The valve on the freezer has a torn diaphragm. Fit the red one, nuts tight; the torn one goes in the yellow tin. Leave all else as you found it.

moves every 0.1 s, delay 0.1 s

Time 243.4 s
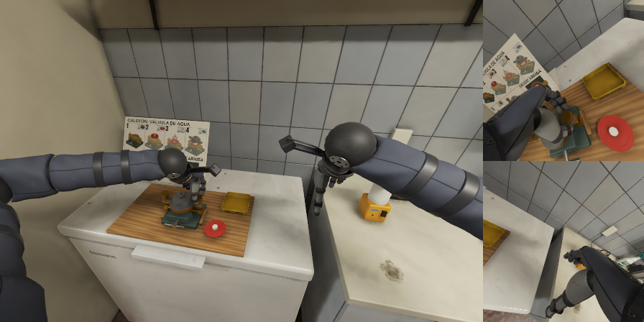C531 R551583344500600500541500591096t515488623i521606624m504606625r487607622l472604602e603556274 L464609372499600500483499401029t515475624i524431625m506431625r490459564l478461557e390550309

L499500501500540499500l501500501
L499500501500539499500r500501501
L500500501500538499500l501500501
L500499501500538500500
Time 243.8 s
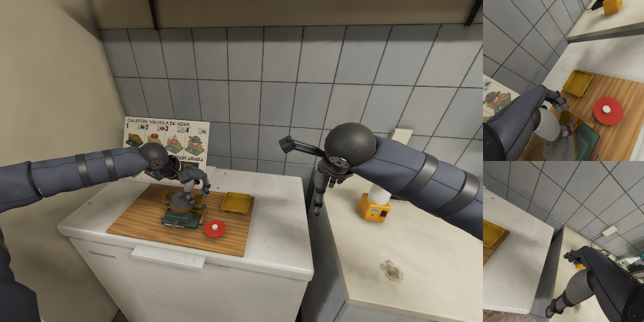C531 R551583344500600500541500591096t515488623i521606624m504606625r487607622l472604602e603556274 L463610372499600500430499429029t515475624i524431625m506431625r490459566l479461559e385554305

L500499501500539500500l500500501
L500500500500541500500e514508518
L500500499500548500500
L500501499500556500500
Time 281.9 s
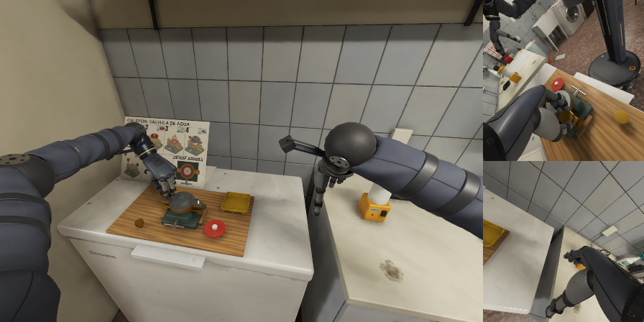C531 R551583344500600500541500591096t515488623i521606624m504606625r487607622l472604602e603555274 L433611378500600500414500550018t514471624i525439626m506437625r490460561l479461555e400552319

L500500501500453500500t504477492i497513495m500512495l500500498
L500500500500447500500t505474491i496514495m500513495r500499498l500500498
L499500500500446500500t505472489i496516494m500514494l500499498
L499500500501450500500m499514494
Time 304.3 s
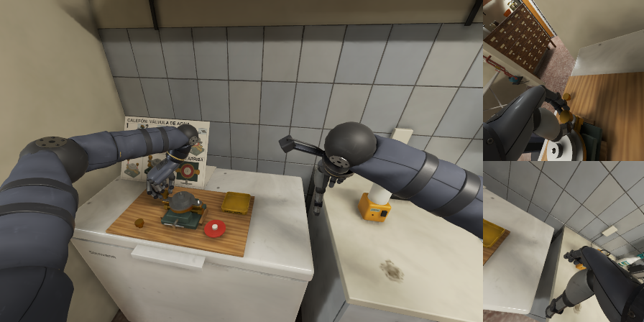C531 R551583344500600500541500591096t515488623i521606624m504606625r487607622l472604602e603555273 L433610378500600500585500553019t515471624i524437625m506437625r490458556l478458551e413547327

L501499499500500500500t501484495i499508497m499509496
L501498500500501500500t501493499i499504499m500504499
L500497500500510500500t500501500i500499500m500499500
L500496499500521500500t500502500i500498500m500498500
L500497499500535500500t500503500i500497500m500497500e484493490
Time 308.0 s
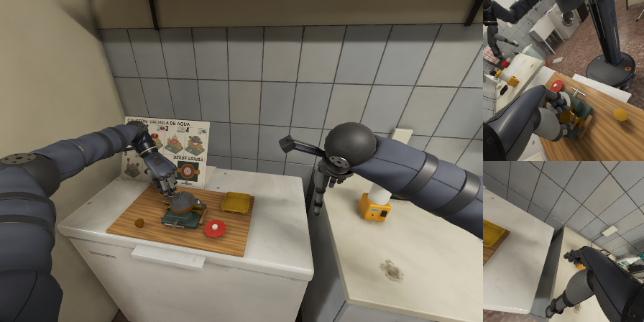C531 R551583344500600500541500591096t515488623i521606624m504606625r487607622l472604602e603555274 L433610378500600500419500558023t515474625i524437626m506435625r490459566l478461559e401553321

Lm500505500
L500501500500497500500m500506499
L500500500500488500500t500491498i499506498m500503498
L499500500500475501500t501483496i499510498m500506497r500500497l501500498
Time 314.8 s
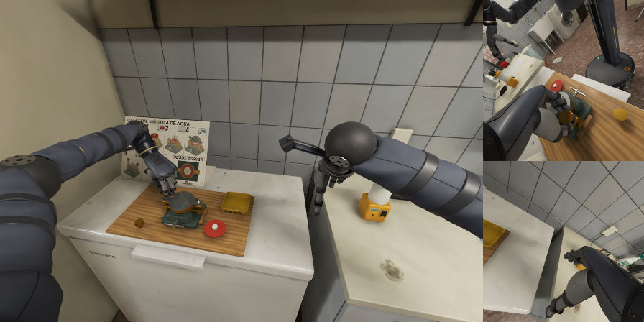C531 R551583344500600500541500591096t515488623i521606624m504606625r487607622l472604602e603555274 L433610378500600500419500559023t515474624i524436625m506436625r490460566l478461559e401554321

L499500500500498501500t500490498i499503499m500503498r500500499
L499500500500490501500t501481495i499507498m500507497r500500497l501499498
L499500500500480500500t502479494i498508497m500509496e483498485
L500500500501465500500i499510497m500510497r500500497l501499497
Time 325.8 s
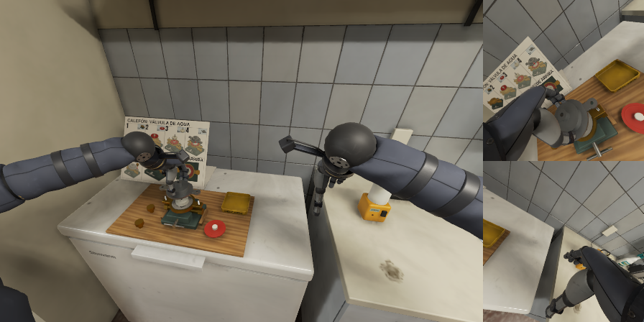C531 R551583344500600500541500591096t515488623i521606624m504606625r487607622l472604602e603555274 L448600376500600500481500402055t515489625i524419625m506419625r490457556l478458551e381555299

L488493509
L477496516500500499500
L468503522
L461509527
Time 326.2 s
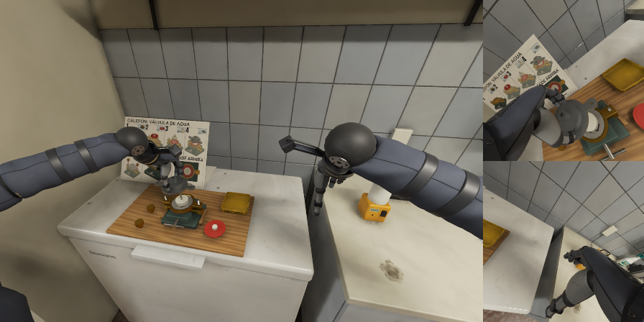C531 R551583344500600500541500591096t515488623i521606624m504606625r487607622l472604602e603555274 L441599381501600500481500402055t515489625i524419625m506419625r490457556l478458551e380555299

L460514529
L460519528
L462522526
L464527525
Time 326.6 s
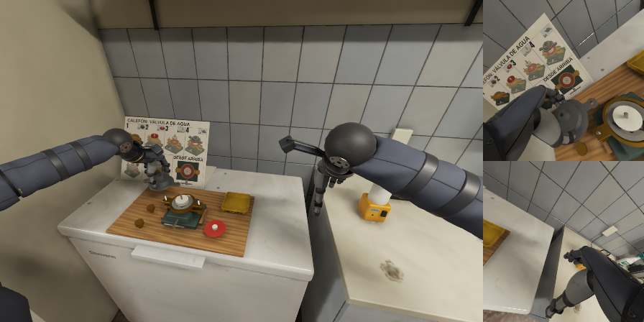C531 R551583344500600500541500591096t515488623i521606624m504606625r487607622l472604602e603555273 L424606393501600499481499402055t515489625i524419625m506419625r490457556l478458551e380556298

L468532523
L475537518e509501512
L483538512e510500512
L491533506
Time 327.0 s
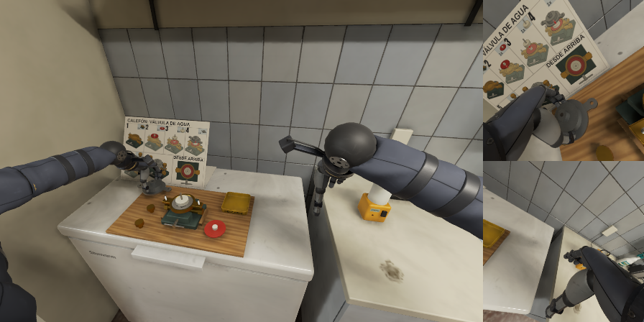C531 R551583344500600500541500591096t515488623i521606624m504606625r487607622l472604602e603555273 L411621402501600499481499402055t515489625i524419625m506419625r490457556l478458551e384557303

L497524502
L500515499
L500507499
hold
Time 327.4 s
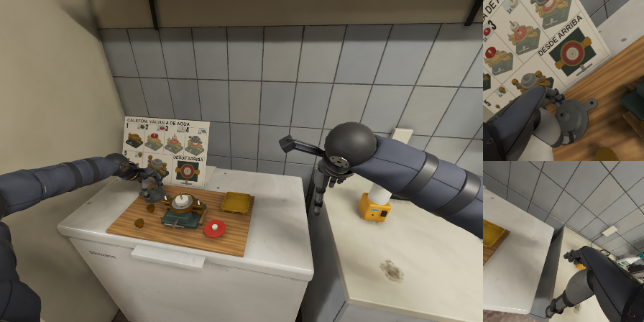C531 R551583344500600500541500591096t515488623i521606624m504606625r487607622l472604602e603555273 L409630403501600500481500402055t515489625i524419625m506419625r490457556l478458551e386558306

L500501500
L500501500
hold
Lt502488499i499507499m500506499
Lt501496500i500502500m500502500
L500500500t500501500i500499500m500499500
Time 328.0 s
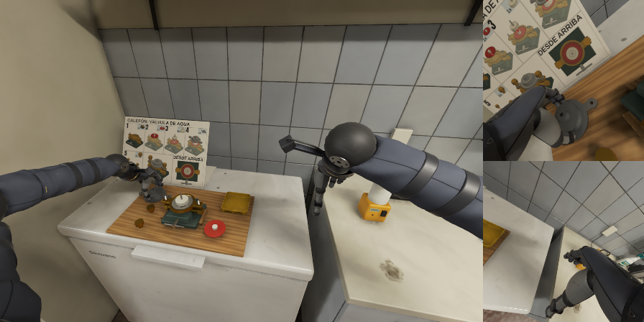C531 R551583344500600500541500591096t515488623i521606624m504606625r487607622l472604602e603555274 L409630403501600500481500402056t515490624i524419625m506419625r490457556l478458551e386558306

L500499500t499502500i500498500m500498500
L500498500t499503500i500497500m500496500
L500491500t500504500i500496500m500496500
L501483499t500506500i500493500m500493500r500502504l500502504
L506477495m500494500r500501504l500501503
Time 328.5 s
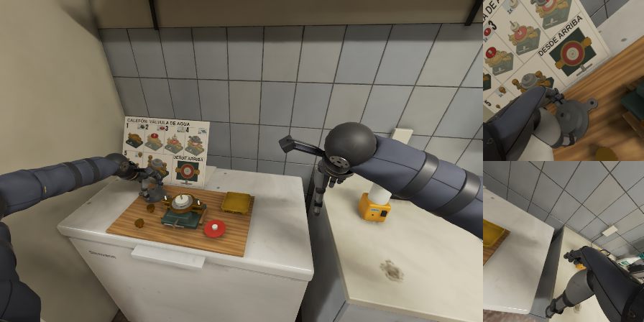C531 R551583344500600500541500591096t515488623i521606624m504606625r487607622l472604602e603555273 L409629403501600500481500402063t515493625i524415625m506415625r490457556l478458551e386558306

L514475490t500502500r500502507l501502506
L524472484r500500504l501500503
L532471478r500500504l500500503
L536472475r500500502l500500502
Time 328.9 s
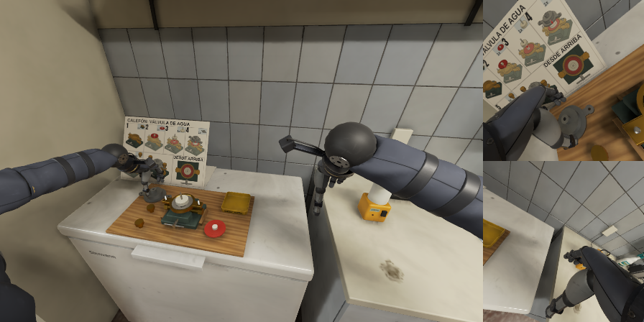C531 R551583344500600500541500591096t515488623i521606624m504606625r487607622l472604602e603555274 L417617398501600500481500402072t515497625i524410625m506410625r490459563l478460557e382557300

L538475473r500500502
L540477472r500500502
L541480472l501500501
L539485473r500501501
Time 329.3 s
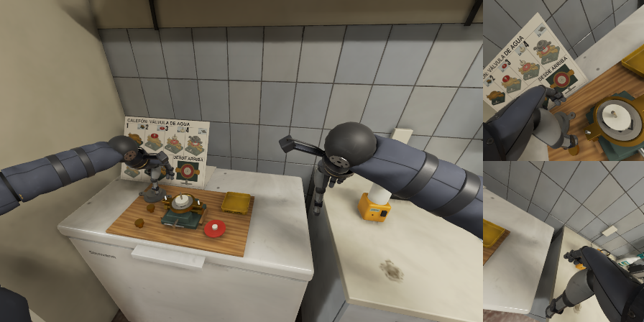C531 R551583344500600500541500591096t515488623i521606624m504606625r487607622l472604602e603555274 L431607388500600500481501402072t515497625i524410625m506410625r490459565l478460558e380557298

L535490475
L527495481l500501501
L518499488
L509501494
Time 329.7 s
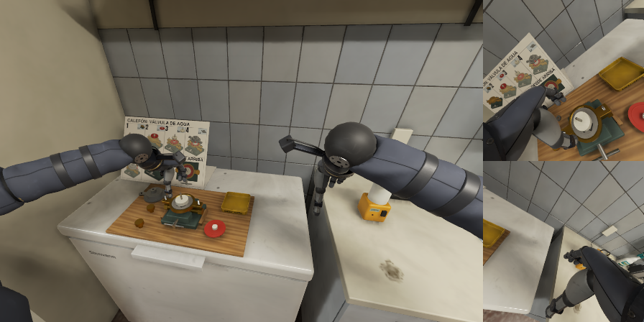C531 R551583344500600500541500591096t515488623i521606624m504606625r487607622l472604602e603555274 L446602377500600500481500402072t515497625i524410625m506410625r490460566l479461559e381556299

hold
hold
L500500500
L500501500t500496500i500504500m500504500
L500507500i500505500m500505500
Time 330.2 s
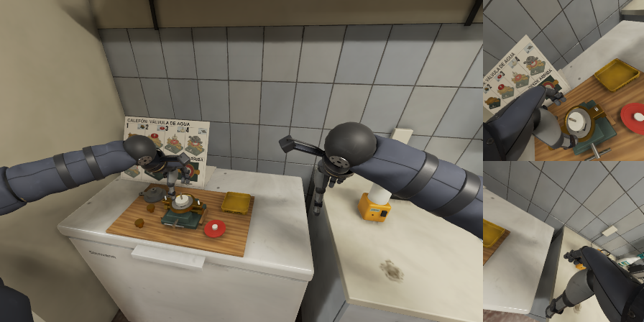C531 R551583344500600500541500591096t515488623i521606624m504606625r487607622l472604602e603555274 L448603376501600500481500402072t515497625i524410625m506410625r490460566l478461560e381556299

L500514500500500501500t500496500i500505500m500505500
L500516500t500496500i500505500m500505500
L500515500t500496500i500505500m500505500e501498499
L500513499t500496500i500505500m500505500
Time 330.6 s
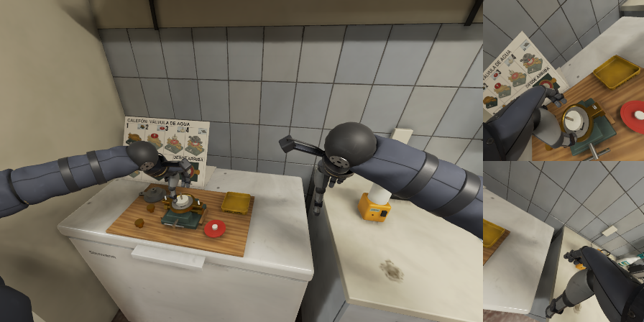C531 R551583344500600500541500591096t515488623i521606624m504606625r487607622l472604602e603555274 L448607376500600500481500402062t515492625i524415625m506415625r490460566l478461560e381556300

L500511500t500496500i500505500m500505500
L500511499t500496500i500505500m500505500
L500509500t500496500i500505500m500505500
L500506500t500496500i500505500m500505500
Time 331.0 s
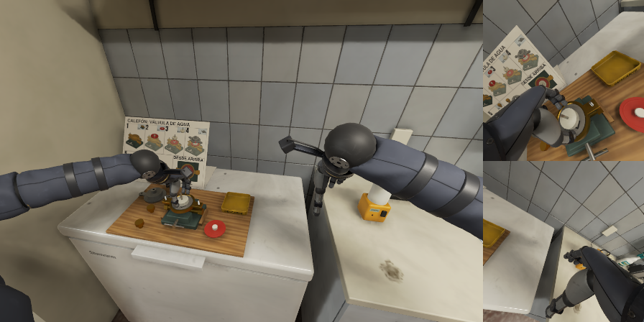C531 R551584344500600500541500591096t515488623i521606624m504606625r487607622l472604602e603555274 L448613376500600500481500402051t515488625i524422625m506422625r490460566l478461560e381556300

L500504500t500496500i500505500m500505500
Lt500496500i500505500m500505500
Lt500495500i500505500m500505500
Lt500500499i500505500m500505500
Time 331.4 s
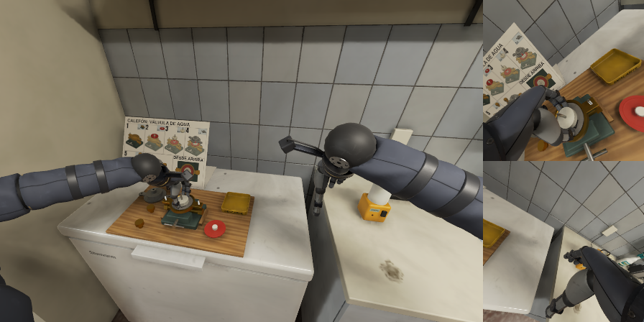C531 R551584344500600500541500591096t515488623i521606624m504606625r487607622l472604602e603555274 L448615376500600500481500402041t515483625i524428625m506428625r490460566l478461560e382557300

Lt500496499i499501499m500501499
Lt501491499i499502499m500502499r500500498l501499498
Lt501485498i499503499m500503498r500500497
Lt501487498i500505499l501499497
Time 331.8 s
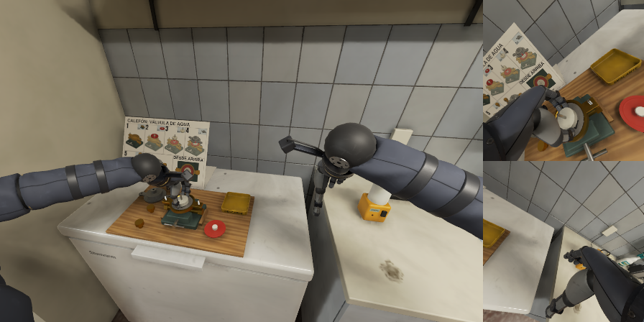C531 R551584344500600500541500591096t515488623i521606624m504606625r487607622l472604602e603555274 L448615376500600500481500402039t515483624i524429625m506429625r490460565l478461559e382557300

Li499507499m500506498r500500497
L500498500m500506499r500500497l501500498
L500496500i499507499l500500498
L500493500r500500497l500500498
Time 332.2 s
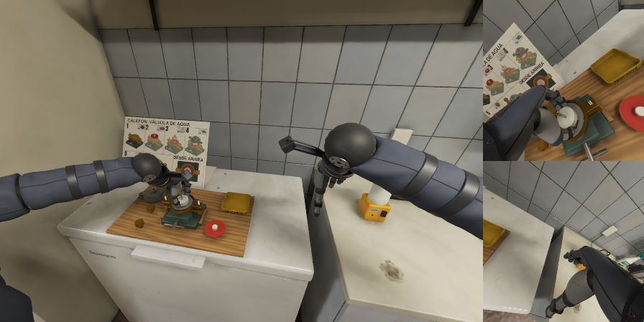C531 R551584344500600500541500591096t515488623i521606624m504606625r487607622l472604602e603555274 L448615376500600500481500402037t515481624i524429625m506429625r490460562l479460556e382556300

L500491499
L500489499r500499497l500499498
L500489500
L500493500
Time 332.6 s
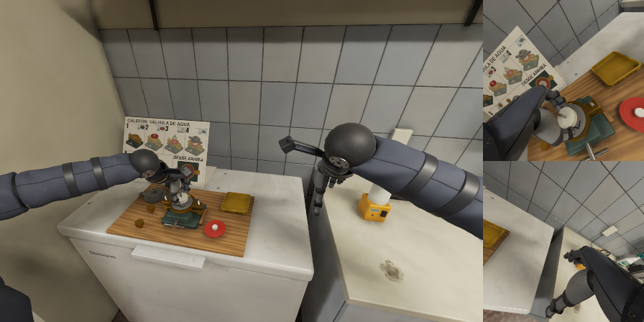C531 R551584344500600500541500591096t515488623i521606624m504606625r487607622l472604602e603555274 L448611376500600500481500402037t515482624i524429625m506429625r490460559l479460554e381556300

Lt500488499r500499498l500499498
hold
hold
L494495500t500488498r500498499
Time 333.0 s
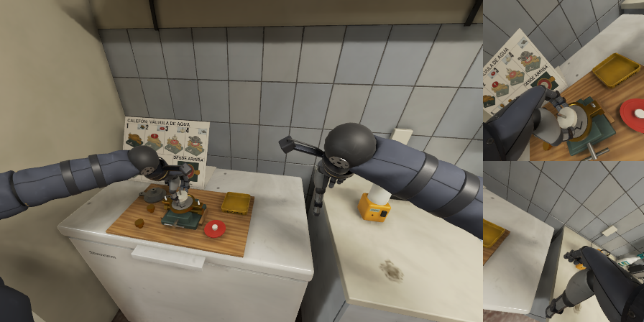C531 R551584344500600500541500591096t515488623i521606624m504606625r487607622l472604602e603555274 L448610376500600500481500402037t515482625i524429625m506429625r490459557l478458552e381556300

L486490500
L474489499
L463492497
L455500497
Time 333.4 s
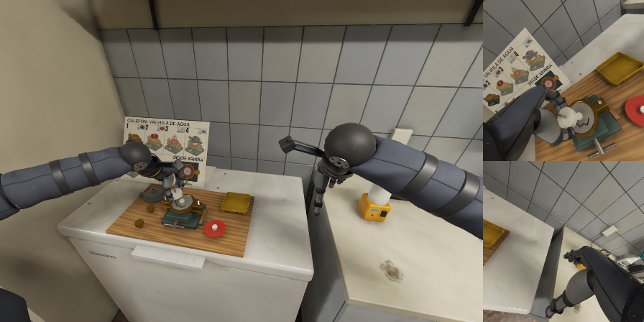C531 R551584344500600500541500591096t515488623i521606624m504606625r487607622l472604602e603555273 L442607376500600500481500402037t515482625i524429625m506429625r490457556l478458551e379557296

L452508498e488515471
L452516498e489515472
L454521498e492514476
L457526498
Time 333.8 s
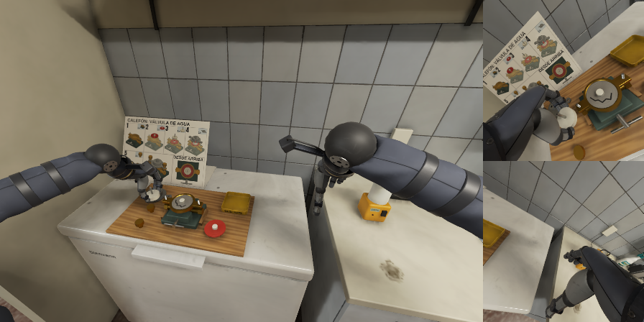C531 R551583344500600500541500591096t515488623i521606624m504606625r487607622l472604602e603555274 L422609375500600500481500402037t514482625i524429625m506429625r490457556l478458551e373563284

L460529498
L465532499
L473533499
L484528499
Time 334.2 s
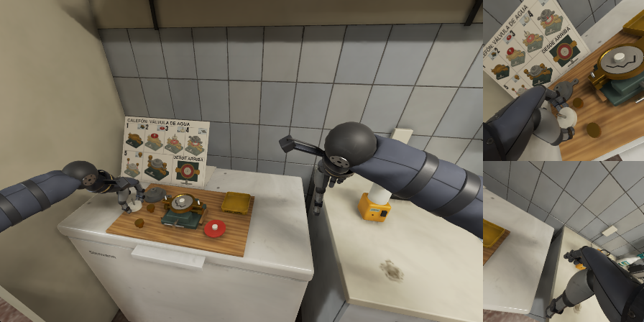C531 R551583344500600500541500591096t515488623i521606624m504606625r487607622l472604602e603555274 L405621374500600500481500402037t514482625i524429625m506429625r490457556l478458551e371566276

L494522499
L500514500
L501507501
L500503500
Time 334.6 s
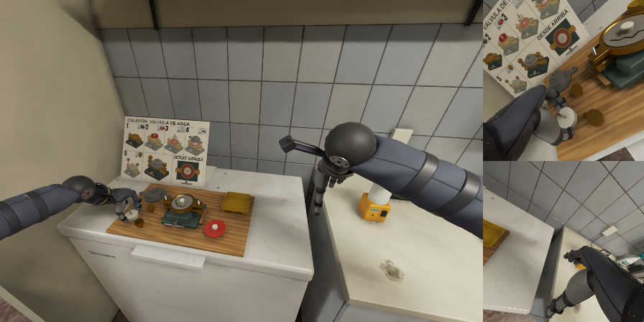C531 R551583344500600500541500591096t515488623i521606624m504606625r487607622l472604602e603555274 L400631374500600500481500402037t514482625i524429625m506429625r490457556l478458551e371566276

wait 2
L500500500t501491499i500504499m500504499
Lt500497500i500501500m500501500
L500499500t500501500i500499500m500499500
L500497500t500502500i500498500m500498500
L500492500t500503500i500497500m500497500
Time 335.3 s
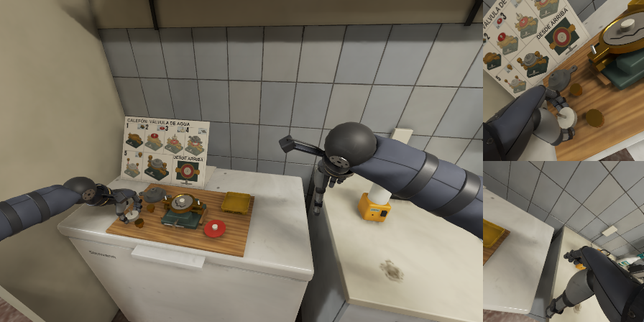C531 R551583344500600500541500591096t515488623i521606624m504606625r487607622l472604602e603555274 L400632374500600500481500402039t514483625i524429626m506429626r490457556l478458551e371566277

L501486500t500504500i500496500m500496500e499505494
L501479499t500505500i500493500m500493500r500502504l501502502
L500475499t500502500l500501503
L500478499r500502507l501502506
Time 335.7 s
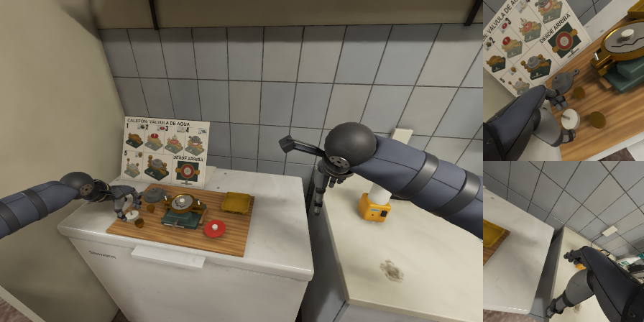C531 R551583344500600500541500591096t515488623i521606624m504606625r487607622l472604602e603555274 L400626374500600500481500402048t514487625i524424626m506424626r490457556l478459551e371567275

L500484500t501499500r500500504
L500492501r500500502l500500502
Lr500500502l500500502
hold
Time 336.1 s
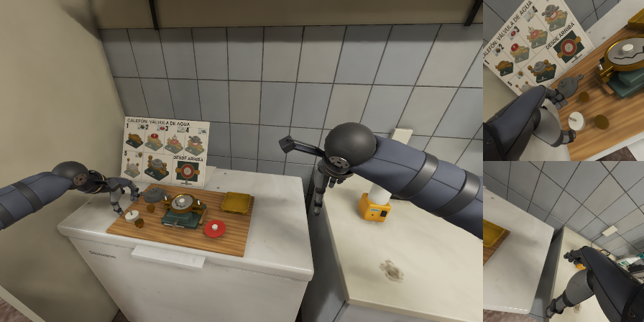C531 R551583344500600500541500591096t515488623i521606624m504606625r487607622l472604602e603555274 L400619374500600500481500402052t515487625i524420625m506420626r490459563l479461557e370567275

hold
Li499498500
Lt500506500i498492501m499511495
Lt500515501i495483501m499527480r500500501
Lt500522499i494479499m499533462l500500501
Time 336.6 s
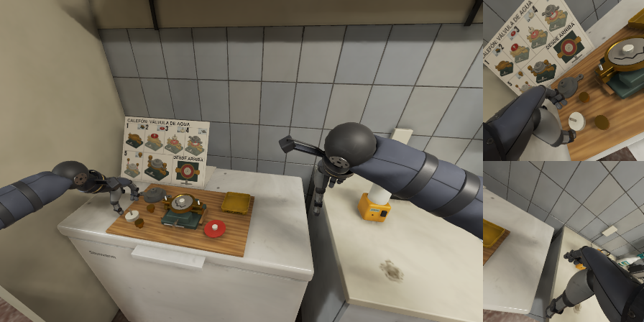C531 R551583344500600500541500591096t515488623i521606624m504606625r487607622l472604602e603555274 L400619374500600500481500402053t515488625i523417626m506423624r490459564l479461558e371567275

Lt500519498i493483497m500523458r500501501
Li498491497r500501501
Li498497499m501502487
Lm501501495
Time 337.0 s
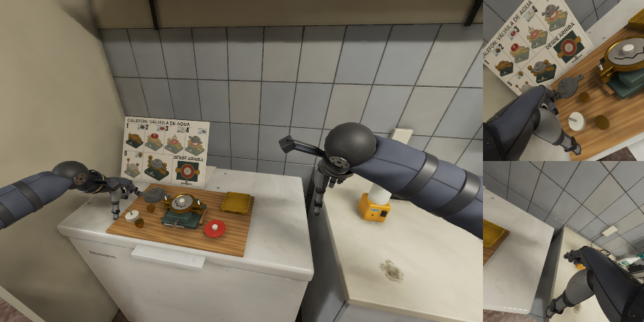C531 R551583344500600500541500591096t515488623i521606624m504606625r487607622l472604602e603555274 L400620374500600500481500402070t515511623i516395624m505456579r490460566l478461559e371567275

hold
L505498500t500492501i499509501
L512496500501500499500t500485501i499512501
L522494501t500485499i500512500
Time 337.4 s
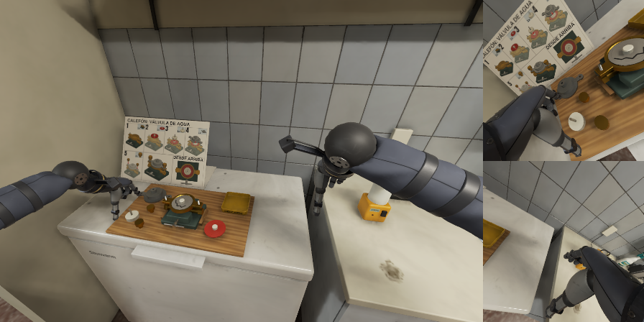C531 R551583344500600500541500591096t515488623i521606624m504606625r487607622l472604602e603555274 L401619374500600500481500402068t515510624i515398625m506457575r490460566l478461559e371567275

L533491502t500488494
L542489502t500489488i500508489
L547488502t501489484i501512482
L550488503t501489488i501511484
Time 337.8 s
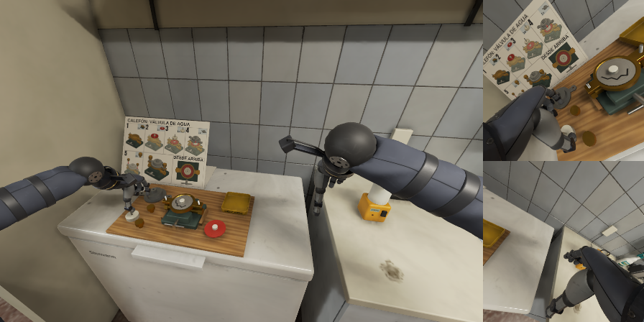C531 R551583344500600500541500591096t515488623i521606624m504606625r487607622l472604602e603555274 L414616375501600501481501402042t515491619i515412623m506457575r490460566l478461559e372565280

L551490503t501488493i501509492
L548493502499499500500t500493499i500503500
L545496502t500498499i500504499m500500499r500500499l501500499
L537498502500500500500i500504499r499500500l501500500
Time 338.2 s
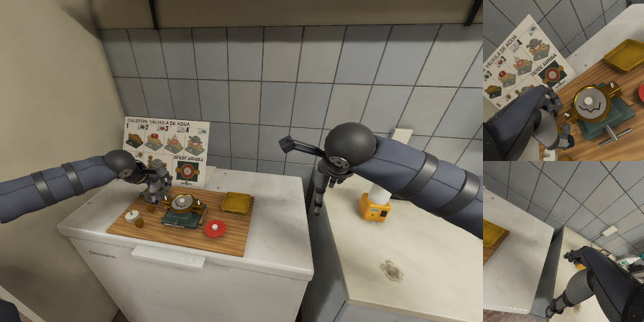C531 R551583344500600500541500591096t515488623i521606624m504606625r487607622l472604602e603555274 L435612376500600500481500402021t516478607i516426608m506457575r490460566l478461559e376559292

L525501501t501500499i501506499
L514502500t501499500r500500501l500500501
Lt500501500i500501500m500500501
L501500500t500497499i500502499m500500499r500499499l500500499
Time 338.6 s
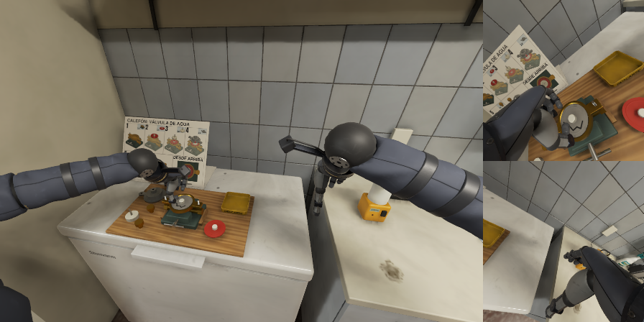C531 R551583344500600500541500591096t515488623i521606624m504606625r487607622l472604602e603555274 L447612376500600500481500402019t517478606i517431607m506457574r490460566l479461559e381557299

Lt500498500i500500501m500500501r500499500l500501500
Lt500499500i500502500m500499500l500501500
L499505500t500498501i500503501m500500501r500500501l500500501
L499516500t501496500i501505500
